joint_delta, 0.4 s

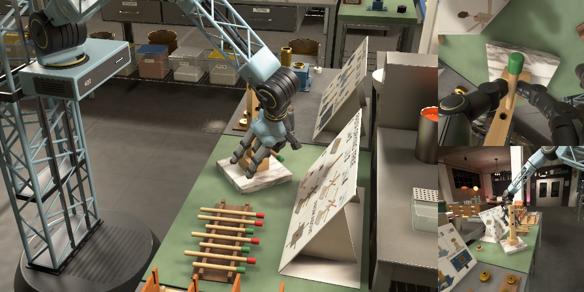R joints 24 53 13 82 15 60 107, 776 -90 154, -13 44 -89, -67 -70 -25, 5, tips 0 -14 175, 30 94 176, 0 14 177, -30 108 170. Torso joints 585. Camera 1030 -1271 872, -28 82 -50, 95 32 -2

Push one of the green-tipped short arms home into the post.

R506520509471517551509495t500518492i500500500m500470484r500500499
